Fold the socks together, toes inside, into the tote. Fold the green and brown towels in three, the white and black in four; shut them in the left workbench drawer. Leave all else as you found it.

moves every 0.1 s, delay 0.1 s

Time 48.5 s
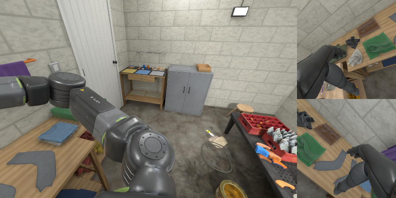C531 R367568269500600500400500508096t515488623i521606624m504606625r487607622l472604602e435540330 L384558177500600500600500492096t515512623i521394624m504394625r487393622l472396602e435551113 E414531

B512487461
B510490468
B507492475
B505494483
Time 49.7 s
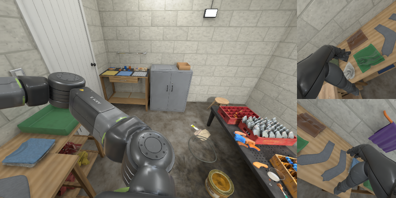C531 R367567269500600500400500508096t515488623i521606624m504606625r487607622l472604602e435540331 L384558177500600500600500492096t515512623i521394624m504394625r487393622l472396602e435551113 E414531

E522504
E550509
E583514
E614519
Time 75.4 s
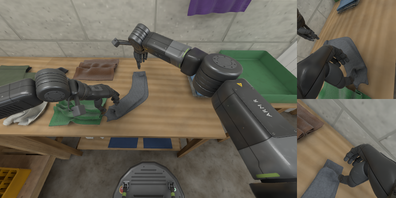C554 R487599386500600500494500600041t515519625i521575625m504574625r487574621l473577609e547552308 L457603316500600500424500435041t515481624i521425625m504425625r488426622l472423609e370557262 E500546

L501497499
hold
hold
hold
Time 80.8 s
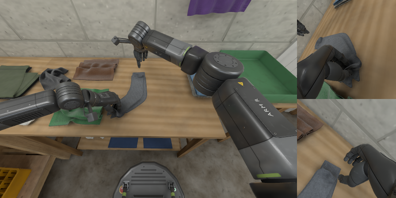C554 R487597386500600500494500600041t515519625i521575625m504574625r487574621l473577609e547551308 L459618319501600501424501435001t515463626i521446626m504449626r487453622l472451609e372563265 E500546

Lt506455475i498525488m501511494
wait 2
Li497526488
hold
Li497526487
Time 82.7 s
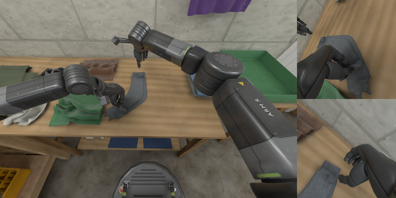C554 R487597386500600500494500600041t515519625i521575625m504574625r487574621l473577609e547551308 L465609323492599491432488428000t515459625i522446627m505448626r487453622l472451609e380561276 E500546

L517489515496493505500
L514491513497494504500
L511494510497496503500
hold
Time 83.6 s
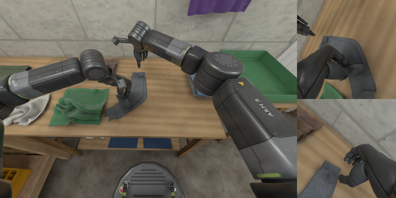C554 R487597386500600500494500600041t515519625i521575625m504574625r487574621l473577609e547551308 L471605329486598483440478423000t515459625i522446627m505448626r487453622l472451609e390559288 E500546

L510500510496496502500
L512501513496495503500
L513502514495494504500
L512503514495494504500
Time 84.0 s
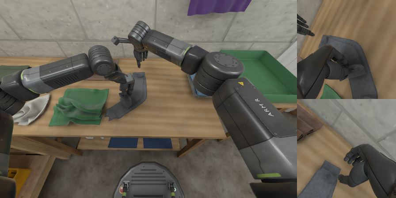C554 R487597386500600500494500600041t515519625i521575625m504574625r487574621l473577609e547551308 L474606333485596477445473421000t515459625i522446627m505448626r487453622l472451609e395559292 E500546

L511504513495494503500
L510505512495494503500e519497512
L510507512496494503500
L509508512496495503500
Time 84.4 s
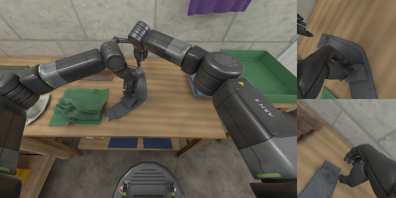C554 R487597386500600500494500600041t515519625i521575625m504574625r487574621l473577609e547551308 L478608338483594469453465419000t515459625i522446627m505448626r487453622l472451609e403558297 E500546

L509511512496495502500
L507511511497495502500
L506510508498496502500
L504507505498497501500
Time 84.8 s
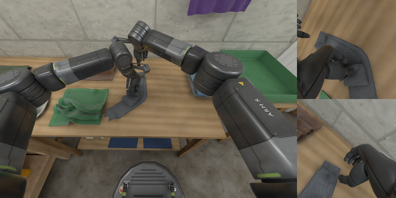C554 R487597386500600500494500600041t515519625i521575625m504574625r487574621l473577609e547551307 L481612343482591463459459418000t515459625i522446627m505448626r487453622l472451609e410559301 E500546

L502504502
hold
L501499500
hold
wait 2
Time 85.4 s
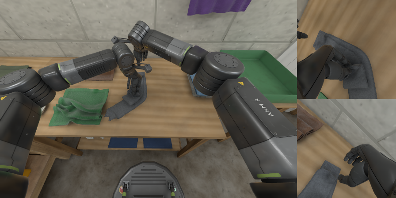C554 R487597386500600500494500600041t515519625i521575625m504574625r487574621l473577609e547551308 L482614344483591462461458418000t515459625i522446627m505448626r487453622l472451609e413560302 E500546

L501499500t505463480i497523490m500509495r500498500l500498500
Lt502484492i498505497m499498498r499489501l498491501
L502499501t500510499i499489499m499488500r499477502l499480501
L502499502t500520500i500484499m500482500r500481500l500478500
L502499502t500524500i500483498m500481500r501490499l502485499
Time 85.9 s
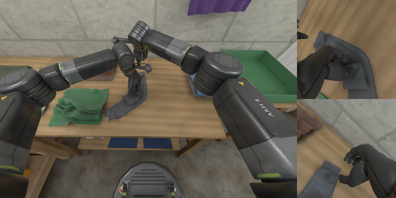C554 R487597386500600500494500600041t515519625i521575625m504574625r487574621l473577609e547551308 L482614345483591462461458418004t515460623i521441626m504441625r486438623l470438610e413560302 E500546

L502499502t500515500i500489499m500489500r501493498l501492499
L502499501t500505500i500497500m500496500l501497500
L502499501t500499500m500501500
L502499501m500501500r500499500
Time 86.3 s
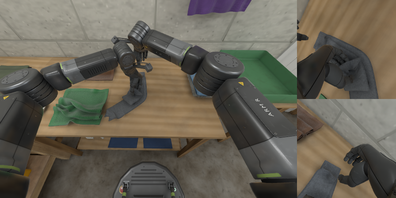C554 R487597386500600500494500600041t515519625i521575625m504574625r487574621l473577609e547551307 L482614346483591462461458418038t515480624i521427625m504427625r488428621l472426609e414560302 E500546

L502499502
L502499502
hold
L501499500
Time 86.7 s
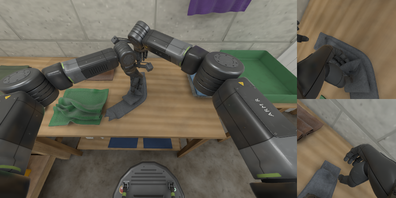C554 R487597386500600500494500600041t515519625i521575625m504574625r487574621l473577609e547551307 L483614347483591462461458418035t515478624i521428626m504428625r488428621l472426610e415560303 E500546

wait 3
L500489497503501499500
L498478495507503497500
R501498498 L495469491511505495500
L492470487513507494500
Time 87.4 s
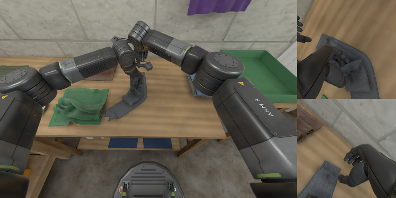C554 R487597386500600500494500600041t515519625i521575625m504574625r487574621l473577609e547551307 L482611346483592465459461417035t515478624i521428626m504428625r488428621l472426610e413559302 E500546

L488479482512509494500
L485490478510511494500
L481498472508512494500e462503474
L478498469508512494500
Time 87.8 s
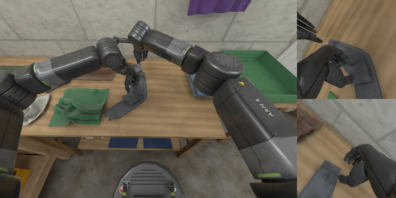C554 R487597386500600500494500600041t515519625i521575625m504574625r487574621l473577609e547551308 L478603341488598482447478418035t515478624i521428626m504428625r488428621l472426610e400558296 E500546

L474499465507512494500
L473499464507511494500
L473499466507511494500
L475500469506510494500
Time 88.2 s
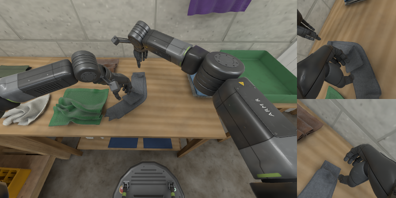C554 R487597386500600500494500600041t515519625i521575625m504574625r487574621l473577609e548551308 L469603329494600494434492426035t515478624i521428626m504428625r488428621l472426610e384559282 E500546

L476507472504508496500
L478513476501505499500
L483516481500503500500
L488513487
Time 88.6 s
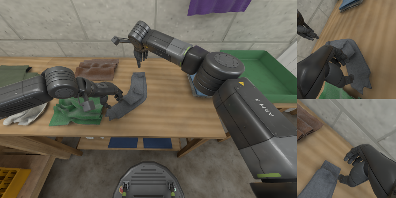C554 R487597386500600500494500600041t515519625i521575625m504574625r487574621l473577609e548551308 L460606319500600501426500433035t515478624i521428626m504428625r488428621l472426610e373560266 E500546

L494507493500501500500
L498502497
hold
hold
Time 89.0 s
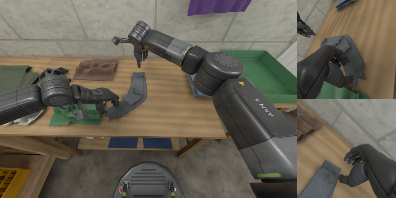C554 R487597386500600500494500600041t515519625i521575625m504574625r487574621l473577609e548551308 L456609316500600501425500434035t515478624i521428626m504428625r488428621l472426610e370560261 E500546

L502503500i500501500r500503500l500503500
L502508501t501490498i500506498m500503499
L503514501t500498500i500503500m500502500r500502500l500501500
L503517501499500500500t500493499i500505499r500501500l500501500
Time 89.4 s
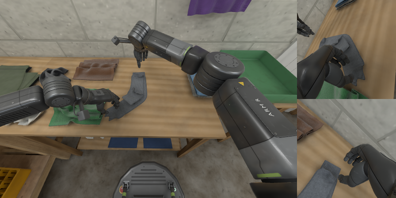C554 R487597386500600500494500600041t515519625i521575625m504574625r487574621l473577609e548551308 L456611316500600500425500434029t516474623i521431625m504429625r488430621l472428610e370560261 E500546

L503515501t501481495i500511498m500505499
L503511501t500500501i500501500m500500501
L502505500t501491498i500505499m500504499
Lt499512503i500493502m500499501
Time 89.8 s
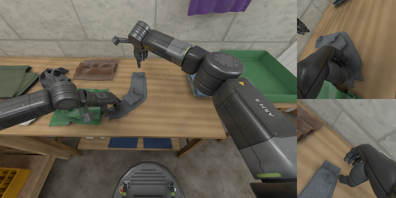C554 R487597386500600500494500600041t515519625i521575625m504574625r487574621l473577609e548551308 L457617317500600499425499434016t516465622i521437624m504432625r488431621l472429610e371563262 E500546

Li500495501
hold
hold
hold
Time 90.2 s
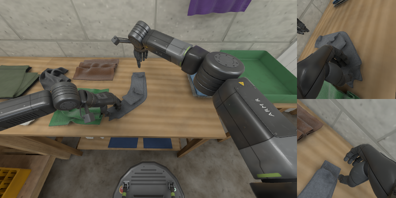C554 R487597386500600500494500600041t515519625i521575625m504574625r487574621l473577609e548551308 L457617317500600499425499434027t515474624i521432625m504432625r488431621l472429610e371563262 E500546

L501500499
L501501499
L501502499
L501502500
L501502500
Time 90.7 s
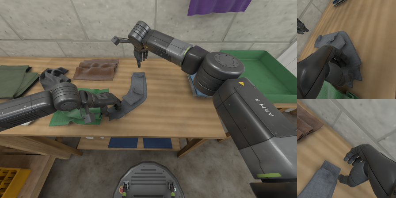C554 R487597386500600500494500600041t515519625i521575625m504574625r487574621l473577609e548551308 L457618317500600499425499434028t515474624i521432625m504432625r488431621l472429610e371563262 E500546

L501502499
L501502499
L501503499
hold
hold
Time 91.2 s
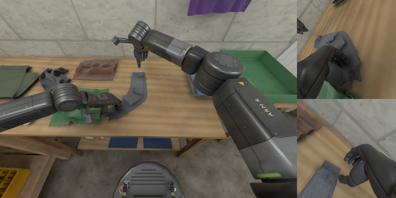C554 R487597386500600500494500600041t515519625i521575625m504574625r487574621l473577609e548551308 L457619317500600500425500434027t515474624i521433625m504433625r488431621l472429610e372564262 E500546

L500502499t500497500i500501500m500502500r500502500l500503500
Lt500495500i500504500m500504500r500505500l500505500
L501501499l500505500
L501501500t500495500m500504500r500505500l500506500
L502501500t500496500i500504500m500504500r500505500l500506500
Lt500496500m500504500r500505500l500506500
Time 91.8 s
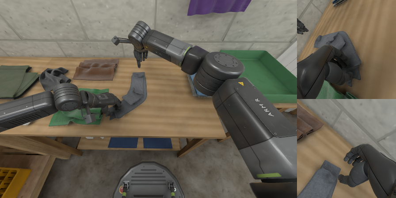C554 R487597386500600500494500600041t515519625i521575625m504574625r487574621l473577609e547551308 L458619317500600500425500434019t515470624i521436625m504436625r488436621l472434610e372564263 E500546

L501502500t500495500i500504500m500504500r500505500l500507499
L501502500t500495500i500504500m500504500r500505500l500507499
L501501500t500495500i500504500m500504500r500505500l500506500
L501501500t500495500i500504501m500504501r500505500l501505500
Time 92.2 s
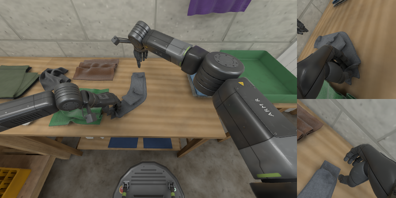C554 R487597386500600500494500600041t515519625i521575625m504574625r487574621l473577609e547551308 L458619318500600500425500434010t515465625i521440625m504441625r488442622l472443609e372564263 E500546

L501502500t500495499i500504500m500504500r500505500l501505500
L502502500t500494500i500505500m500505500r500505500l501505500
Li500506500m500505500r500505500
L501501500t501494500m500505500r500505500l500502500
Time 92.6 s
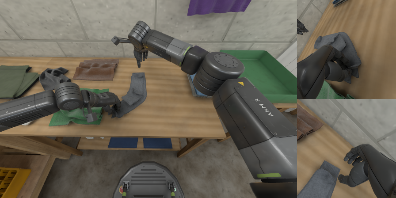C554 R487597386500600500494500600041t515519625i521575625m504574625r487574621l473577609e547551308 L459619318500600500425500434001t514461625i521444626m504446625r488448622l473449609e372564264 E500546

Lt501496500i500507499m500506500
L501502500t501495498i500504498m500502499
L501502500t502479492i499512495m500505497
L501502499t504464484i498520492m501509495
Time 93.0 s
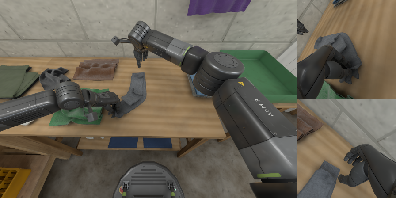C554 R487597386500600500494500600041t515519625i521575625m504574625r487574621l473577609e547551308 L459619319500600500425500434000t515462626i521447626m504449626r487453622l473451609e373564264 E500546

Lt506455475i497526488m501512494
hold
hold
Lt506455475i497526487
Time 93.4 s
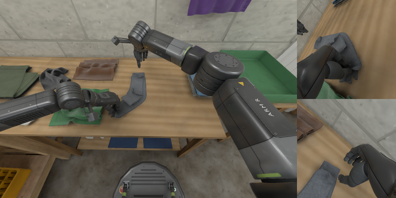C554 R487597386500600500494500600041t515519625i521575625m504574625r487574621l473577609e547551308 L459619319500600500425500434000t515460626i521448626m502452625r488453622l473451609e373565265 E500546

hold
L502497500
L503494501499499501500
L505490503499499502500
L507485504498498503500
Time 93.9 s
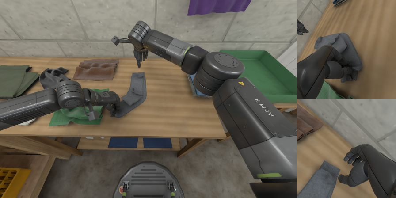C554 R487597386500600500494500600041t515519625i521575625m504574625r487574621l473577609e548551308 L460618319499600499425499434000t515458625i522447627m502452624r488453622l473451609e373564265 E500546

L509481505497497504500
L510481507497496504500
L511483508497496504500
L511485509497495503500
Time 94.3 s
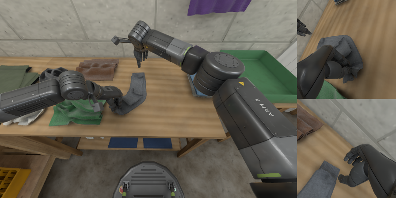C554 R487597386500600500494500600041t515519625i521575625m504574625r487574621l473577609e548551308 L462611321495600495428493431000t515458625i522447627m502452624r488453622l473451609e376563271 E500546

L512486510496495504500
L513487512496494504500t505458476
L514488513496494504500
L514489514496494504500
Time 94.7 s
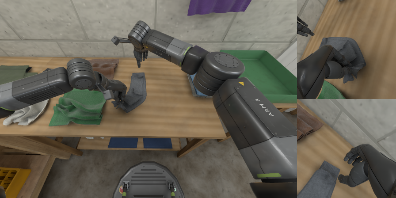C554 R487597386500600500494500600041t515519625i521575625m504574625r487574621l473577609e548551308 L467606325490599489434486427000t515458625i522447627m502452624r488453622l473451609e383562280 E500546

L513492513497495504500
L511493511498497503500
L508496506498498502500
hold
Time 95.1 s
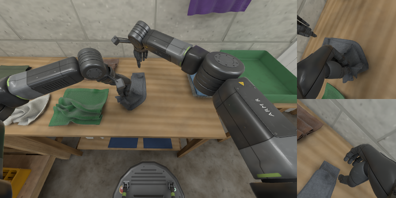C554 R487597386500600500494500600041t515519625i521575625m504574625r487574621l473577609e547551308 L471604330487598485439480424000t515458625i522447627m502452624r488453622l473451609e390560287 E500546

L502499500500499500500
hold
hold
hold
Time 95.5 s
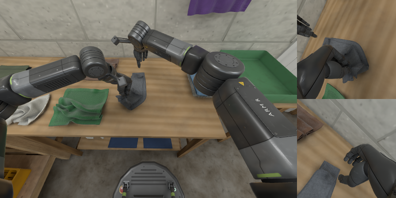C554 R487597386500600500494500600041t515519625i521575625m504574625r487574621l473577609e547551308 L471604331487598484439479423000t515458625i522447627m502452624r488453622l473451609e391560288 E500546

L504499502499499501500
L507500506498498502500
L510501510496497503500
L512502512495496503500
L512503514495495503500
